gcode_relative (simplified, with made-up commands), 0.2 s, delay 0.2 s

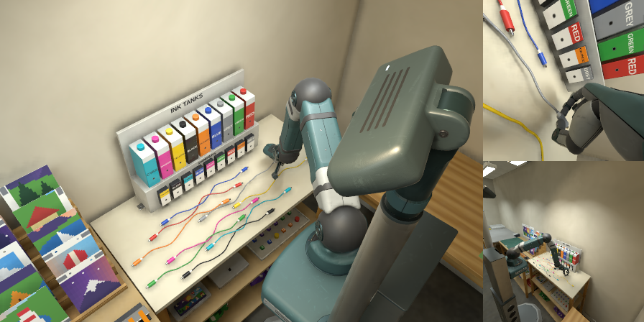R 510 -356 36, -4 -47 -88, 100 -9 0, 2, tips 18 33 107, 20 55 109, 6 45 62. Base. Camera -111 531 1197, 46 -50 -74, -73 -68 1

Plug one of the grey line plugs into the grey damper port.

G91 G1 X-2.5 Y23.0 Z17.2 A1.2 B-0.5 C1.0 S0.0
